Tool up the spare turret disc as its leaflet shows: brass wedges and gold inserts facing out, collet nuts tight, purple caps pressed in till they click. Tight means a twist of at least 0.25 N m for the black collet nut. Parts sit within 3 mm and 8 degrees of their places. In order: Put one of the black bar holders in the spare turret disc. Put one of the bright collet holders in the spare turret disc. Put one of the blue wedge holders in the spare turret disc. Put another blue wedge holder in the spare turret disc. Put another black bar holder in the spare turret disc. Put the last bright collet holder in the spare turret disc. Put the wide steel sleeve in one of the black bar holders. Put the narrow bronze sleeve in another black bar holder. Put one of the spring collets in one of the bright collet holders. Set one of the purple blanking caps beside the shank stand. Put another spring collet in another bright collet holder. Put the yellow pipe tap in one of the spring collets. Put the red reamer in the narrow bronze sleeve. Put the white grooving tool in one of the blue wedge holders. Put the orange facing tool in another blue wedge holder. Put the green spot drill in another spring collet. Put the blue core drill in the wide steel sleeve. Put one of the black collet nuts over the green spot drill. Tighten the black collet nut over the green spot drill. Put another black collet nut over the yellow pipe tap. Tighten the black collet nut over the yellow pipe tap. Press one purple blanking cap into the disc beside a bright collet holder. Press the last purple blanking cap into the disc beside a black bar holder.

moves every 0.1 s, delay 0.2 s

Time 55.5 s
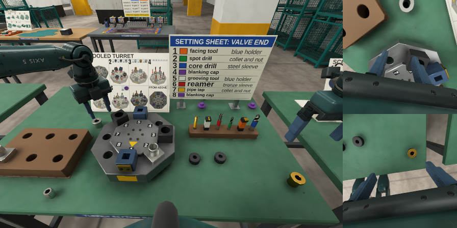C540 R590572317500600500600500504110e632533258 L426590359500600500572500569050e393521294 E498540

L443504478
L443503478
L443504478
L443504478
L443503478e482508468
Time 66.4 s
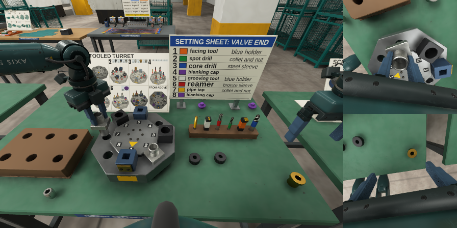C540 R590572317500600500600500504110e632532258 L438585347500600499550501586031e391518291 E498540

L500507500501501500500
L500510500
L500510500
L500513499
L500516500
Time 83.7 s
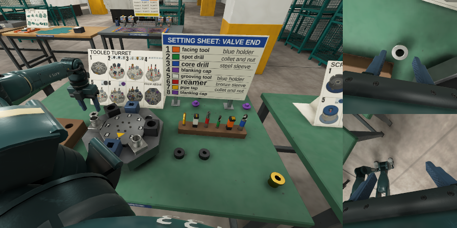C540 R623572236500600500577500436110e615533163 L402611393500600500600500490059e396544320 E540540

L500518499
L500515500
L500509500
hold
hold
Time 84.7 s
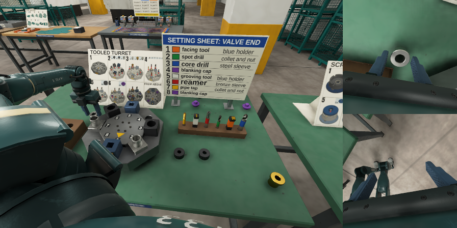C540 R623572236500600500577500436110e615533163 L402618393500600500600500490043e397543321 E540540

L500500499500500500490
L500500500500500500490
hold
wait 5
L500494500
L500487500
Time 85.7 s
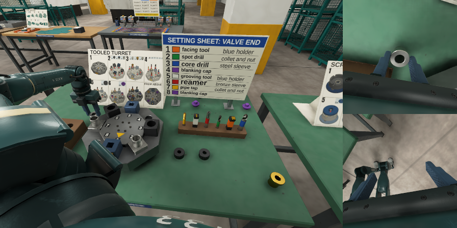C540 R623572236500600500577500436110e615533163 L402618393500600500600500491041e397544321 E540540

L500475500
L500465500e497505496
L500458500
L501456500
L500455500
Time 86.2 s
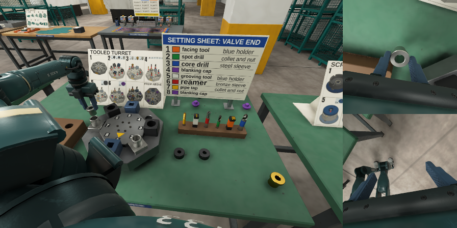C540 R623572236500600500577500436110e615533163 L402604393501600500600499491041e396545318 E540540

L501456499
L509462495
L520471490
L536484483
L550494476e496506493
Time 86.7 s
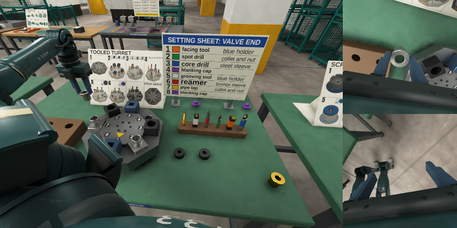C540 R623572236500600500577500436110e615533163 L406583391500600500600500491041e395544318 E540540

L556500472e497506495
L557500471499500500500e499503498
L557501471e502499503
L558500471e505495508
L558500471e507493511
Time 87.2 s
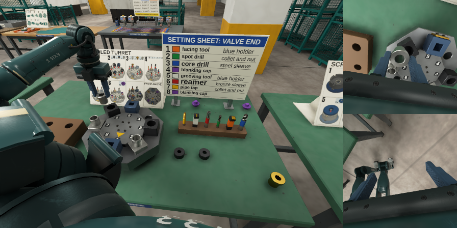C540 R623572236500600500577500436110e615532163 L434582378499600500600501491041e395545317 E540540

L557501471e511491515
L557501472e515489519
L557500472
L554500473
L548500476
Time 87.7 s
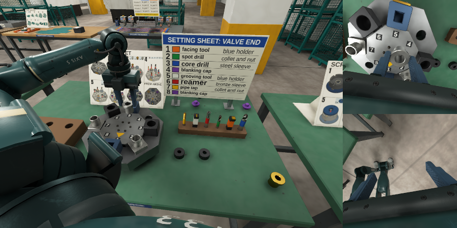C540 R623572236500600500577500436110e615532163 L464582363500600500600500491041e401540326 E540540

L535501483
L522500490
L510500495
hold
hold
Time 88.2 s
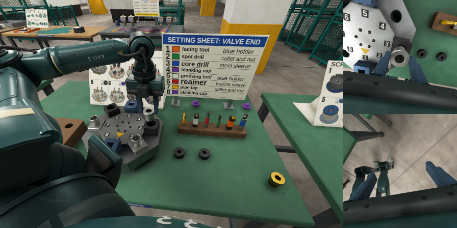C540 R623572236500600500577500436110e615532163 L480582355500600500600500491041e409535333 E540540

hold
L501503500
L501507499
L500510498
L500511499
L500512499500500499500
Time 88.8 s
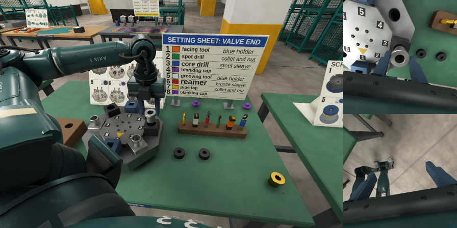C540 R623572236500600500577500436110e615532163 L480585355500600500600500491041e409535333 E540540

L500512500
L500514500
L500516500
L500513500
L500509500
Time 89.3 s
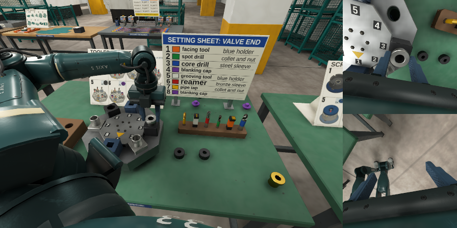C540 R623572236500600500577500436110e615532163 L480592355501600500600499491041e408537333 E540540

hold
L500501500
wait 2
L500501500500500500514
L500500500500500500513
hold
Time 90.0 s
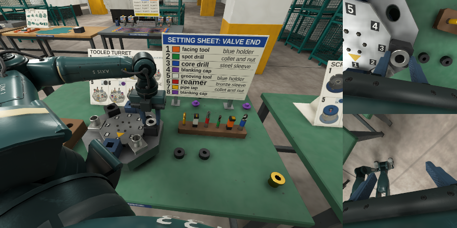C540 R623572236500600500577500436110e615533163 L480594355501600500600499491042e408537333 E540540

L500498500
L500490500
L503482499
L517483493
L533491487500500501505e526484519
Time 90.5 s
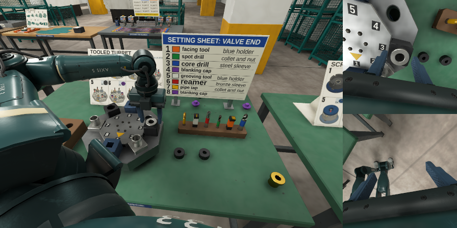C540 R623572236500600500577500436110e615532163 L481590355501600500600499491054e409536333 E540540

L547501482e541480526
L554507480e549482527
L556511478e555487525
L556510478e559488520
L557510478
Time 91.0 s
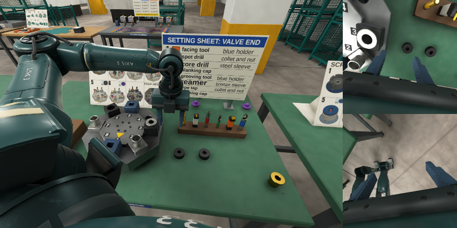C540 R623572236500600500577500436110e615533163 L504591346500600500600500491059e430528345 E540540

L557510478
L557510477
L557510477
L557510478
L557511478
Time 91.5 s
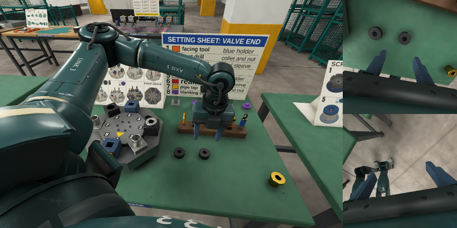C540 R623571236500600500577500436110e615532163 L534596334500600500600500491059e463526351 E540540

L557511478e560504486
L557510478
L557510479
L557510478
L557510478
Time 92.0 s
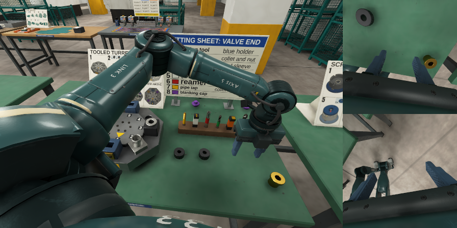C540 R623572236500600500577500436110e615532163 L564601323500600499600500491059e494529343 E540540

L554511480
L538516486
L520521493
L508515499
hold
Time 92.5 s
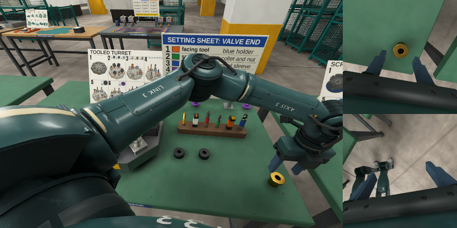C540 R623572236500600500577500436110e614532163 L586609314500600499600500491059e515538328 E540540

hold
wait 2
L500501500
hold
L500501500
L500501501
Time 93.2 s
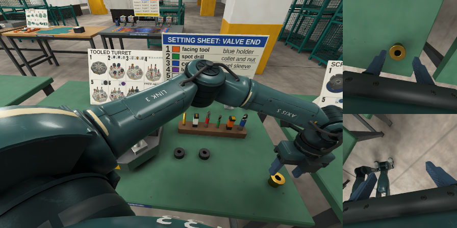C540 R623572236500600500577500436110e615532163 L587610314500600500600500491059e515538328 E540540

hold
hold
hold
L498507499
L496515498
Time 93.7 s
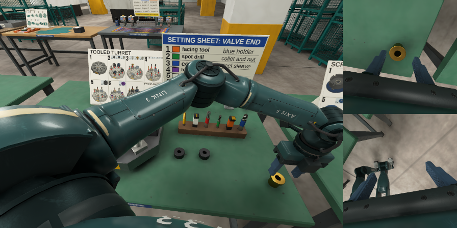C540 R623572236500600500577500436110e615532163 L587611314500600500600500491059e515539328 E540540

L496518499501500501500
L498515500
L500509499
hold
hold
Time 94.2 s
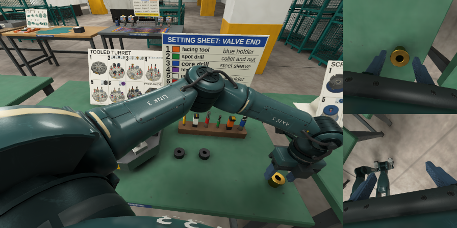C540 R623572236500600500577500436110e615532163 L586618314499600500600501491059e516542327 E540540

L500500500500500500460
L500500500500500500460
L500500500500500500460
L500500500500500500460
L500500500500500500460
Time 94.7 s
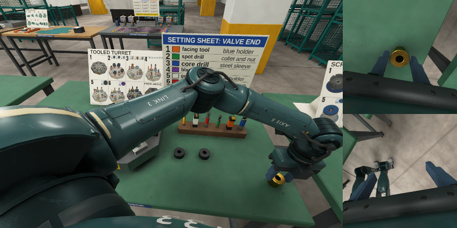C540 R623572236500600500577500436110e615532163 L586618314499600501600501491041e516542327 E540540

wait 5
L500499501
hold
hold
hold
L500494499
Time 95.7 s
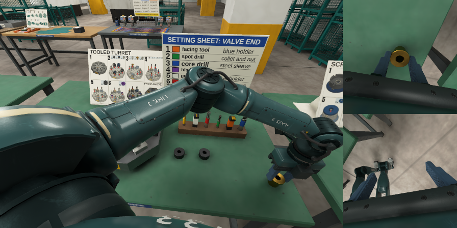C540 R623572236500600500577500436110e615532163 L586618314499600501600501491040e516542327 E540540

L499487500
L498478501
L493472503
L476474511
L458479519
L446482524
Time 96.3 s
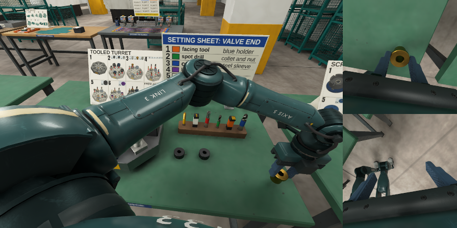C540 R623572236500600500577500436110e614532163 L584608315500600501600500491040e511535332 E540540

L443483525
L442484525
L442484525
L442483525e440487516
L442484525e438489511
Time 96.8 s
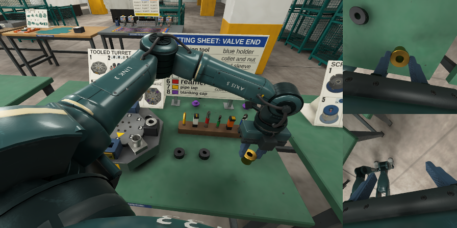C540 R623572236500600500577500436110e614533163 L556599327500600501600500491040e482527348 E540540

L442484525e438493506
L442484525e437496501
L442483525
L442484525
L442484526
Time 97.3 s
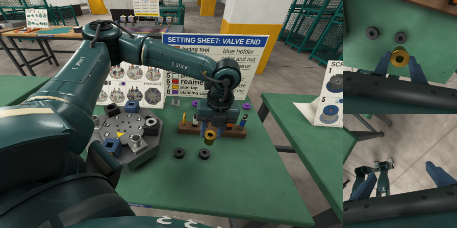C540 R623572236500600500577500436110e615533163 L525591340500600501600500491040e449524350 E540540

L442484526
L442483525
L442483525
L442483526
L442484526
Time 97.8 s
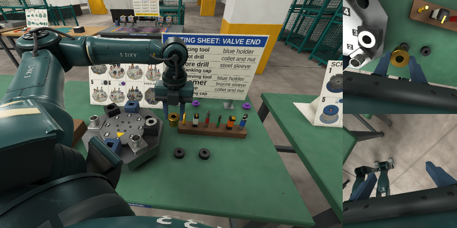C540 R623572236500600500577500436110e615532163 L495582352500600501600500491040e418530340 E540540

L442484526
L442483525
L442483525
L442483526
L442484526
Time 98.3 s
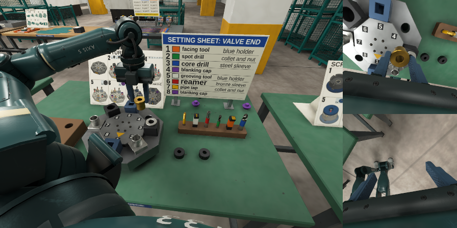C540 R623572236500600500577500436110e615532163 L465573365500600501600500491040e402539327 E540540

L444486524
L454497520e494509491
L466510515e496510492
L481524509
L493531504500500500500
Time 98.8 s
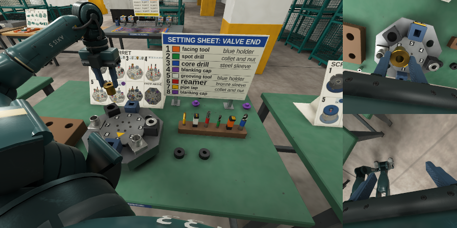C540 R623571236500600500577500436110e615532163 L438568377500600501600500491040e397543321 E540540

L498529500
L500518500
L500507500
hold
L500499500
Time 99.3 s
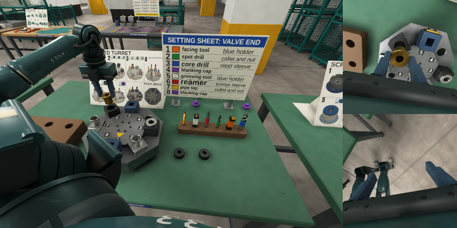C540 R623572236500600500577500436110e615533163 L434582378500600500600500491040e395546318 E540540

hold
L500500500
L500503500
L500506501
L500510501
L499512501
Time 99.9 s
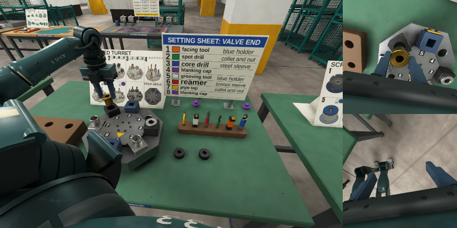C540 R623572236500600500577500436110e615533163 L434583378500600500600500491040e395546317 E540540

L500512501
L500512501
L500515500
L500517499
L500514500
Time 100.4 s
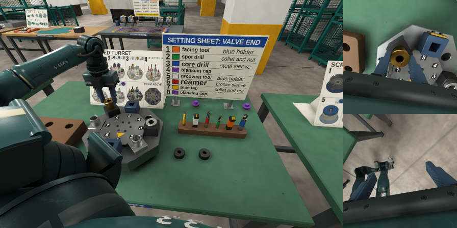C540 R623572236500600500577500436110e615533163 L434590379499600500600501491040e394546317 E540540

L500509500
L500504500
hold
hold
R495501505 L500499500500500500514
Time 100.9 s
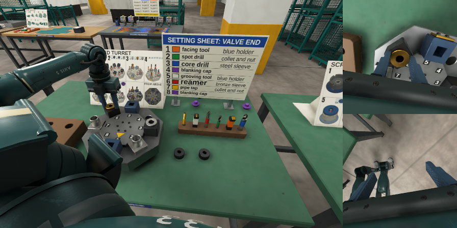C540 R623572236500600500577500436110e615533163 L434595379500600501600500491040e394546316 E540540

R488501511 L500499500500500500513
R476502521
R466503531 L500498500
R458504538 L500489500
R455504541e512478546 L503480498
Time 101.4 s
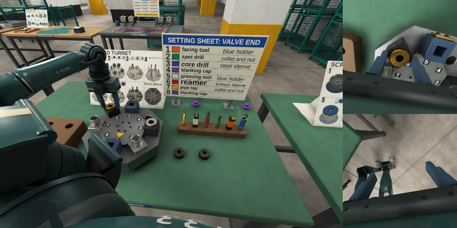C540 R613573245500600500577499436110e618529171 L434594379500600501600501491053e394546316 E540540

R453504543e509476554 L517478489500503500500
R453504543e506479557 L532482479500505500500
R456504540501500501500e501483556 L544488471500508500500
R461504535e498487550 L550491467500509500500
R472503526e496491538 L553493465499509500500
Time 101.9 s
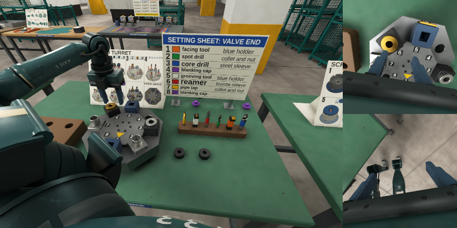C540 R590575266501600499577499436110e622518199 L446585371500600501599500484053e395545318 E540540

R483501517 L554494465499509500500
R492500508 L554494464499509500500
L553494464499509500500
L553494464499509499500
L554494465499509499500e536473528
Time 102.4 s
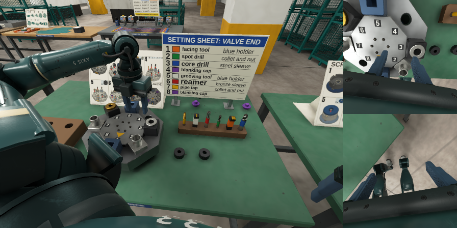C540 R581576274500600500577500436110e620515210 L474581353499600501595501468053e404537329 E540540

L554494465499509499500
L554493465500509500500
L554494464499509500500
L554494465499509499500e559472518
L551495467499509499500e558476513
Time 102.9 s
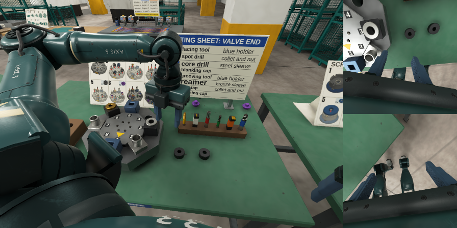C540 R581575274500600500577500436110e620515210 L502578335499600501588501453053e428523344 E540540

L545495471500508499500e554483508
R500501500 L533496478499505499500e540489503
L521498487499503499500
L510499494
hold
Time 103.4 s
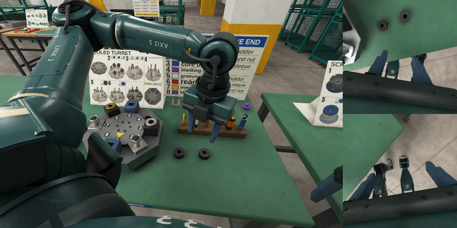C540 R581576274500600500577500436110e620515210 L522575322499600500582500443053e452514347 E540540

hold
L500500500
E499499
E487498
E464494
E434490
E403486
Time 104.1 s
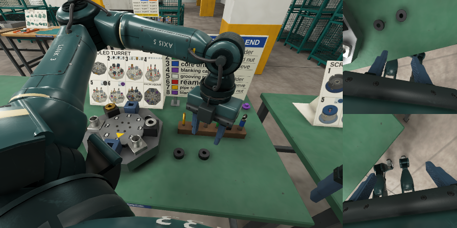C540 R580576276500600500578500438110e621515213 L521575322500600500583500444053e450514346 E539540

E376482
E354478
E339476
E333475
E334475
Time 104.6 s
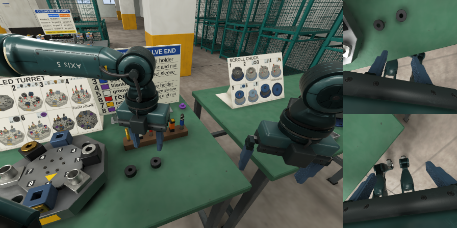C535 R544577312500600500600500491110e612517282 L469577318500600500600500499053e397516300 E506535

E344477
E362479
E386483
E416487
E449492
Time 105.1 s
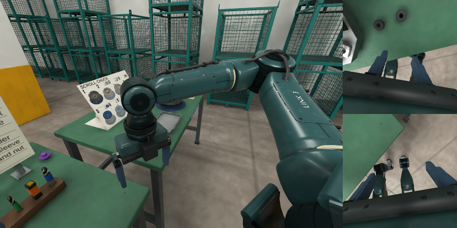C528 R471579318500600500574500567110e540519348 L416579267500600500568500573053e380518201 E458528

hold
hold
hold
hold
hold
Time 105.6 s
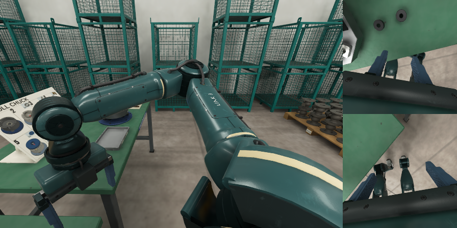C525 R452580308500600500556500583110e512520354 L410580246500600500549500587053e391519174 E444526

hold
E501500
E514500
E541500
E576500
E608500
E630500
E638500
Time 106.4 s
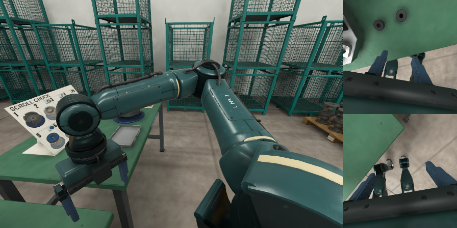C525 R467580316500600500571500571110e534520349 L414580263500600500565500576053e382519195 E455526

E632500
E612500
E580500
hold
hold
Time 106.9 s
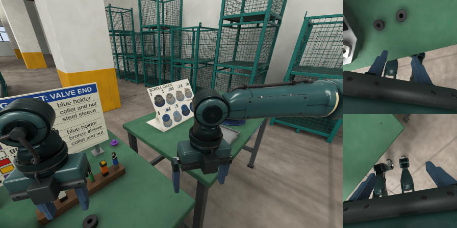C525 R527580318500600500599500511110e600520302 L452580309500600500598500519053e385519277 E494526

hold
hold
hold
hold
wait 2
B501497496
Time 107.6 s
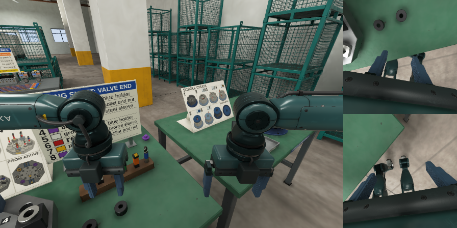C525 R536580314500600500600500500110e607520291 L461580314500600500600500508053e391519289 E500526

B501494491
B502490486
B503487481
B504483476
B504480472
B505477468
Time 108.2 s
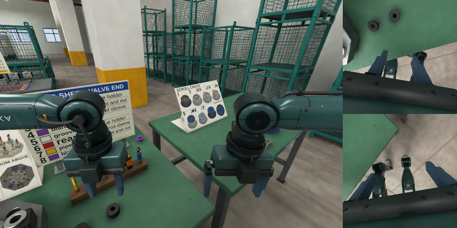C525 R536580314500600500600500500110e609520290 L461580314500600500600500508053e392519290 E500526

B505474463
B506471459
B506469456
B506467453
B506465450
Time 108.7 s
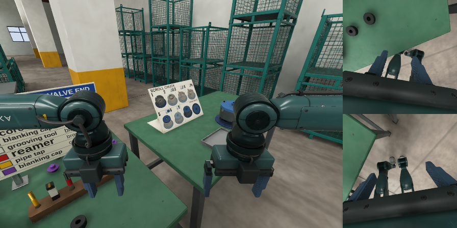C525 R536580314500600500600500500110e610520289 L461580314500600500600500508053e394519291 E500526

B507463448
B507461446
B507460445
B507460443
B508460443
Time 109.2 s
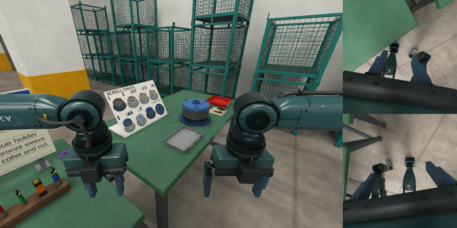C525 R536580314500600500600500500110e611520289 L461580314500600500600500508053e394519291 E500526

B508460443
B507460443
B507460443
B507460445
B507462447
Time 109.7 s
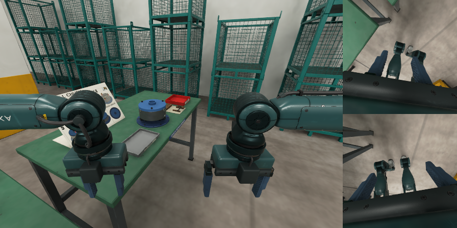C525 R536580314500600500600500500110e611520289 L461580314500600500600500508053e394519291 E500526

B507464449
B506466451
B506467454
B506469457
B506472460
